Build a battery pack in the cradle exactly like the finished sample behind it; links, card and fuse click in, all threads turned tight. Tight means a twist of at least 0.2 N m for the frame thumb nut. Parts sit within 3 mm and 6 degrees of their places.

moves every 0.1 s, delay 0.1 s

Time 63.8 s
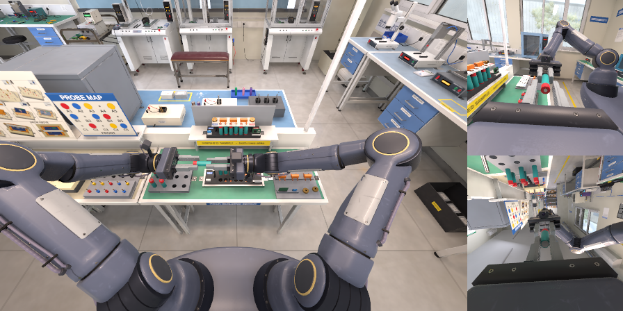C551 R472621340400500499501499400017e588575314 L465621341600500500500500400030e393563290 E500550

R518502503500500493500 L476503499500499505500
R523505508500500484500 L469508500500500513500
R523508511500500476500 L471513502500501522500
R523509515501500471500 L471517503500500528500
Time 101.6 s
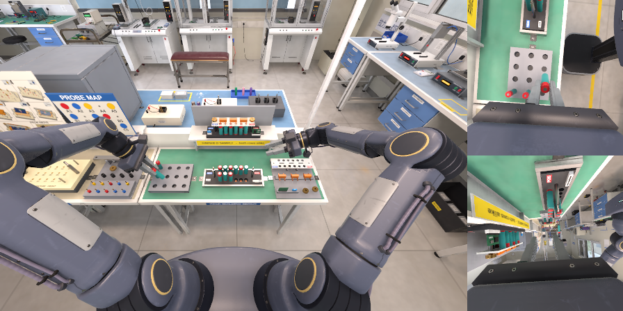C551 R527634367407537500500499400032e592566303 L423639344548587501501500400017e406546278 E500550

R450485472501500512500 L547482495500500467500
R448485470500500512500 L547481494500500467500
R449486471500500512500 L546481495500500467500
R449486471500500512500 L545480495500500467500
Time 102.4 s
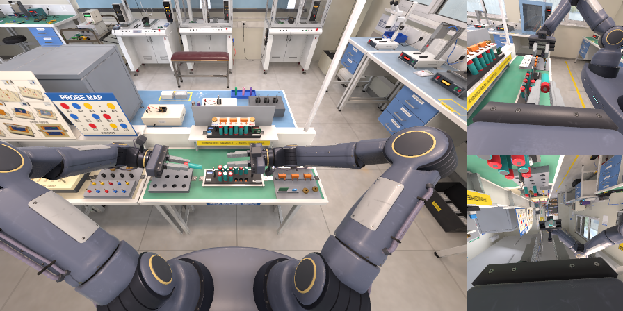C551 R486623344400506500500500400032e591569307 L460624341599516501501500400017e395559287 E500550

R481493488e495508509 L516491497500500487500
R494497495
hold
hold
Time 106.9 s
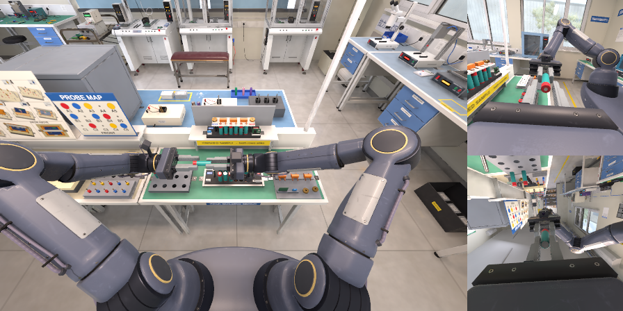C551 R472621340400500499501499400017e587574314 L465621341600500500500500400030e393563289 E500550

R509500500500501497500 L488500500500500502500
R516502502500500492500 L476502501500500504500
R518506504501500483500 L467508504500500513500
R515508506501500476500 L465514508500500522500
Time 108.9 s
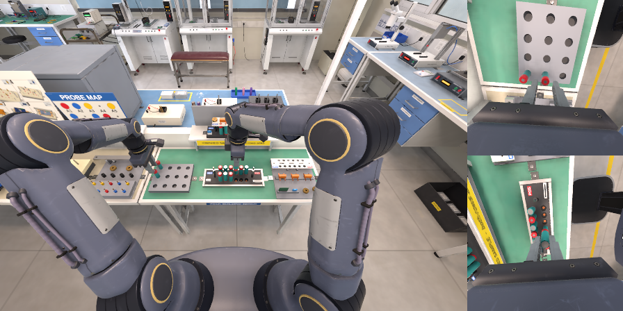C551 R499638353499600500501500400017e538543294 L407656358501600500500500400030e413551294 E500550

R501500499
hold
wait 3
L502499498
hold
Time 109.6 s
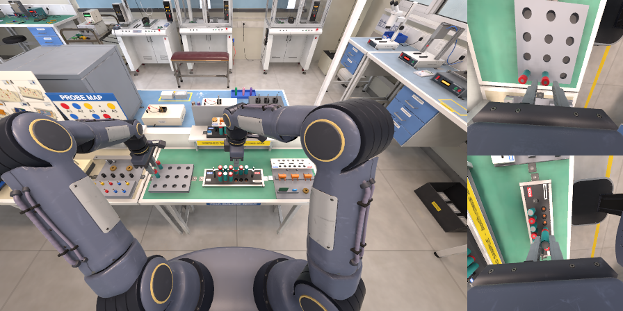C551 R499638353500600500501500400017e537544295 L407656358500600500501500400030e414551294 E500550

hold
hold
R502510499 L501505499
R502521499 L501511499
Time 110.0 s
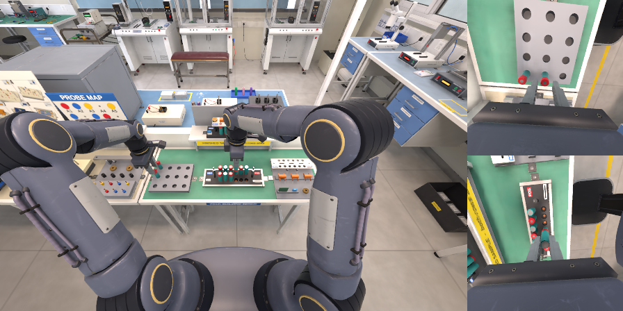C551 R499640354500600500501500400017e537544295 L407657358500600500501500400030e414551295 E500550

R502532499 L501516499
R501535499 L501514499
R501532498 L501508499
R501525498
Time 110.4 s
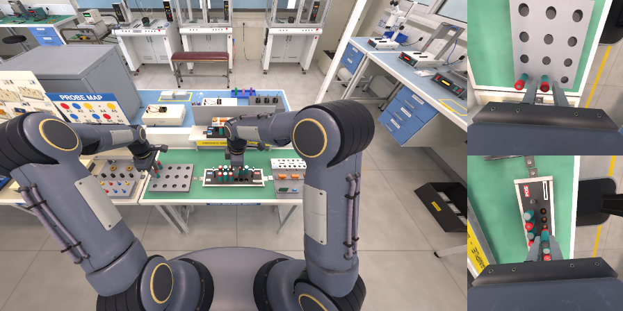C551 R500653353500600500501500400017e534548300 L408663357500600500500500400030e413553297 E500550

R501516499
R501512499
R501508499 L501499499
R501505499
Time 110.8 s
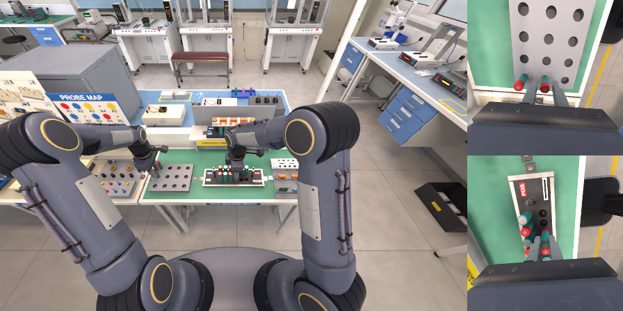C551 R500659353500600500501500400017e533550303 L408663358500600500501500400030e413553297 E500550

hold
hold
hold
R501502499 L501499499500500501470
R501504499500500500510
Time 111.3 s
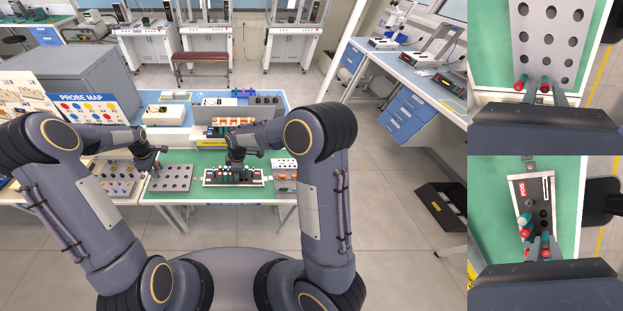C551 R500660353500600500501500400017e533550303 L408663357500600500501500400030e413553297 E500550

R501503499500500500508
hold
hold
hold
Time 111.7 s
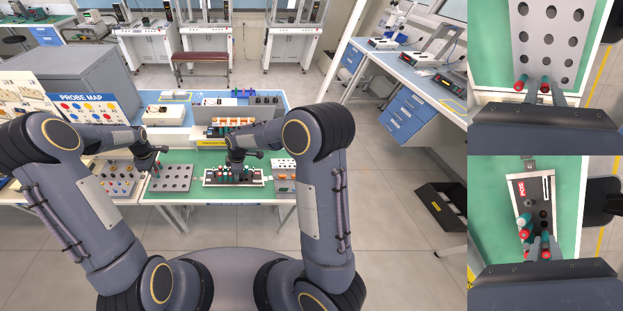C551 R500661353500600500501500400017e532551304 L408663358500600500501500400019e414553298 E500550

hold
hold
hold
hold
hold
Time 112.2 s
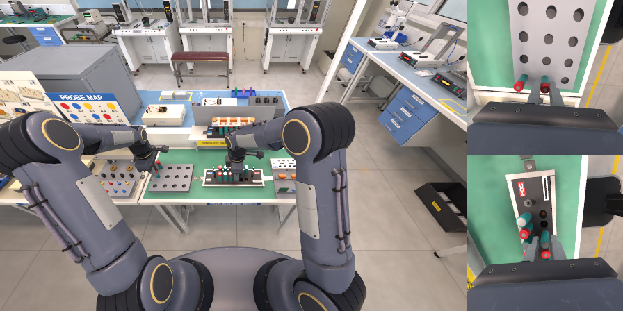C551 R500661353500600500501500400025e532551304 L408663358500600500501500400017e414553298 E500550

R501487499 L501492499
R503474500500500501507 L501484499
R511466503500500507500 L501473499
R521468506500500514500 L502465499
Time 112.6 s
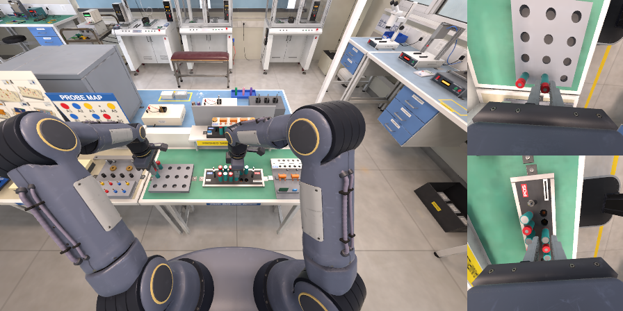C551 R501653354497600500501500400029e538547301 L408657357500600500501500400017e415551295 E500550

R532476510500500522500 L505456499
R539483513500500529500 L511452498
R544487515500500531500 L526463498
R545487515500500531500e560516501 L541478497
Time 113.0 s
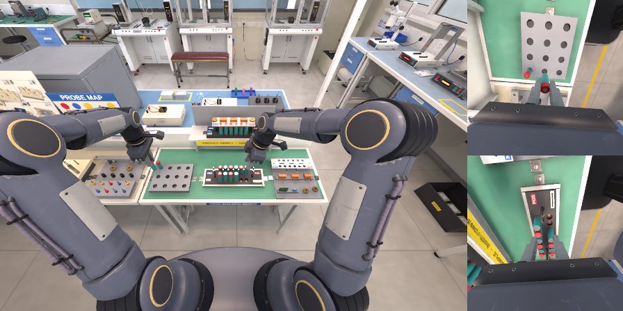C551 R513646358466594500501500400032e556546299 L410641357500600500501500400017e416547289 E500550

R544487515500500531500e553521503 L550491497500500500500
R544487515500500531500e549527506 L553496497
R545486515500500532500e546532509 L555499496
R544486515500500531500 L556500496
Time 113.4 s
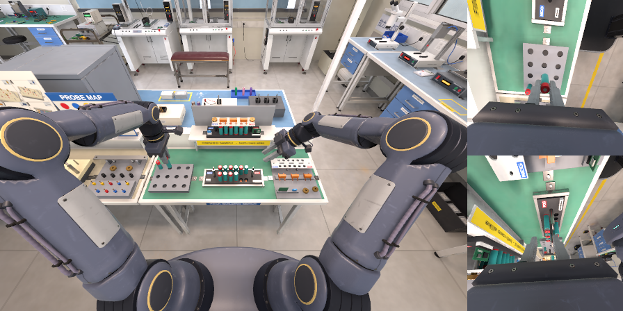C551 R531640365430571500500500400032e579553300 L431638357499600500501500400017e421543287 E500550

R538487512500500527500 L556500497
R530490509500500521500 L556500497
R516495504500500512500 L555500496
L554500496
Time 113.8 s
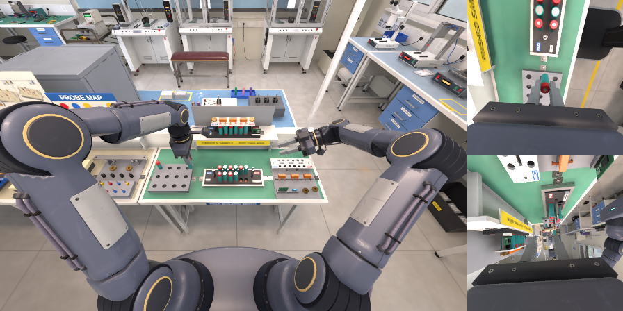C551 R545635370410544500500500400032e593567303 L453638356499600500501500400017e428543290 E500550

L555500496e521504514
L553499497
R499499499 L553499497
L556500497
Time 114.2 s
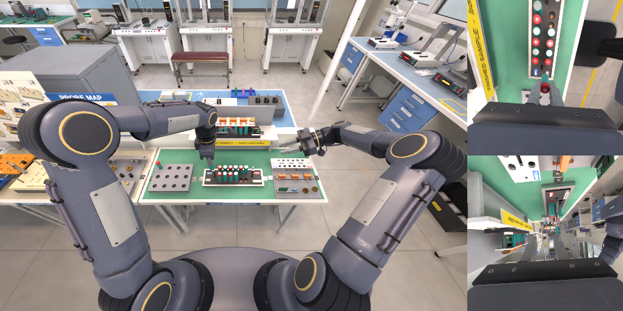C551 R546635370409542500500500400032e594569304 L478638355499600500501500400017e440544296 E500550

L556500496
L553500497
L545499497
L533499498
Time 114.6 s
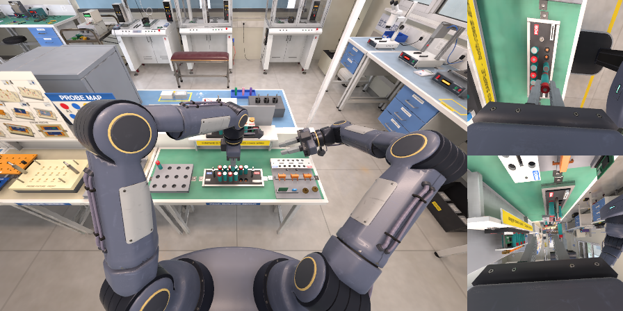C551 R546635370409542500500500400032e594569304 L498638354499600500501500400017e450547299 E500550

L519499498
hold
hold
hold
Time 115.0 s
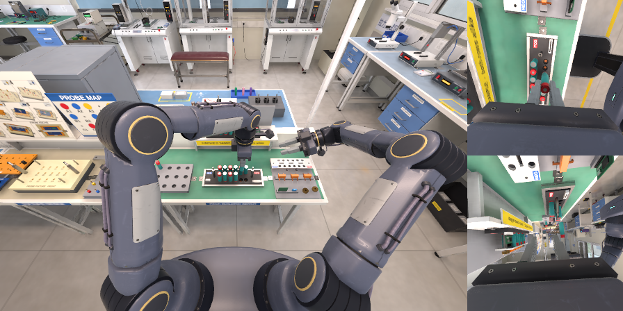C551 R546635370409542500500500400032e594569304 L505638354499600500501500400017e456548301 E500550

hold
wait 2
R498499499 L498499499
R497499499 L497499499
hold
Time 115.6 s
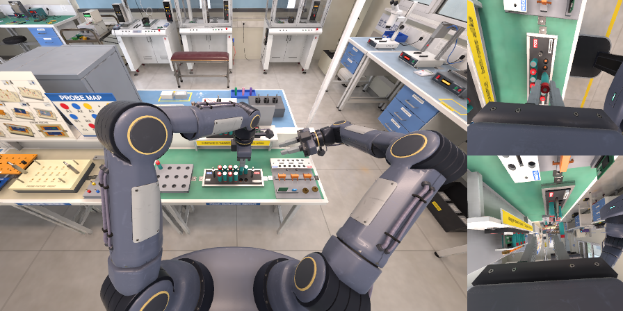C551 R545635370409542500500500400032e594569304 L505638354499600500501500400017e455548301 E500550

hold
hold
L499510499
L499521499
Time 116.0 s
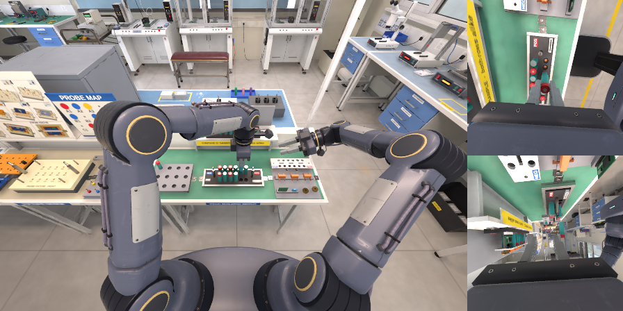C551 R545635370409542500500500400032e594568304 L505638354500600500501500400017e455548301 E500550

L499532499
L500535499e505513515
L499532499
L499525499
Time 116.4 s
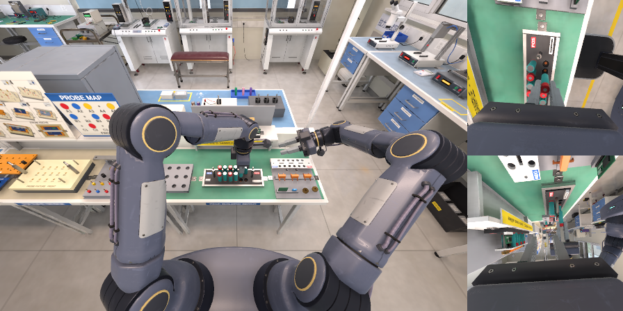C551 R545635370409542500500500400032e594568304 L505653354499600500501500400017e458553306 E500550

R499499499 L499518499
L499512499
L499508499
L499505499
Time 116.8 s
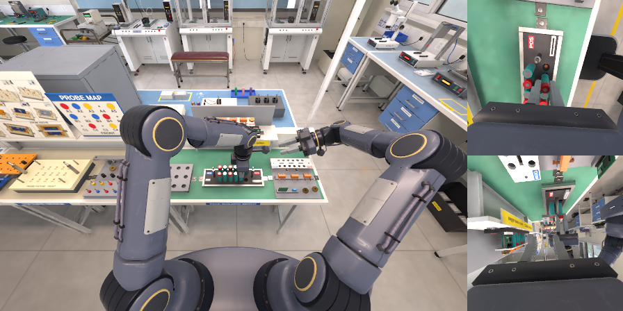C551 R545635370409542500500500400032e594569304 L504659354499600500501500400017e459555308 E500550

L499504499
hold
hold
L500501499
L500499498
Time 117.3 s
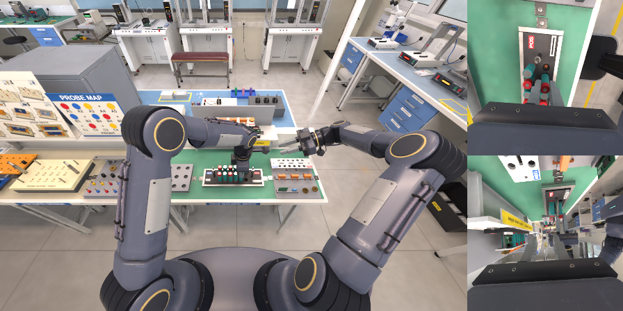C551 R545635370409542500500500400032e594569304 L505659354499600500501500400017e459555308 E500550

R499499499
hold
L499499499
L499501499
L499502499
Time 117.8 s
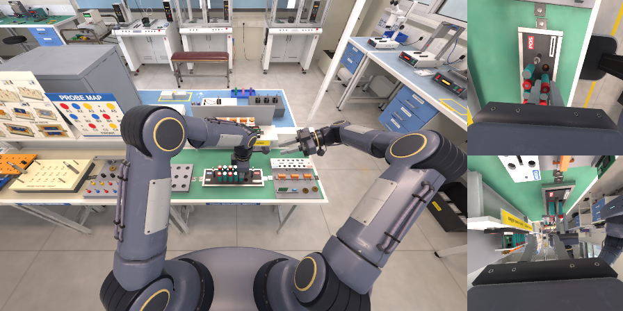C551 R545635370409542500500500400032e594569304 L505659353499600500501500400017e459555308 E500550

L499503499
hold
hold
hold
